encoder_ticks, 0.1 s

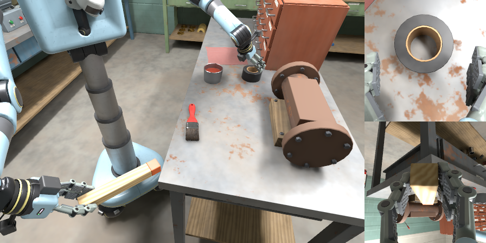R joints 41 10 58 46 -100 -88, 583 -192 975, 0 61 -79, -100 1 0, 32. L joints -18 67 94 29 -83 -71, 294 699 949, -7 60 -80, 99 13 1, 104. Torso joints 569. Camera 919 -129 1480, -61 39 -69, 55 84 -1
2515,2159,2712,2569,908,1047,32,1845,2809,3123,2381,1100,1245,104,569

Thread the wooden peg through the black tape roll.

2515,2160,2712,2571,908,1047,0,1847,2805,3120,2378,1101,1242,104,569
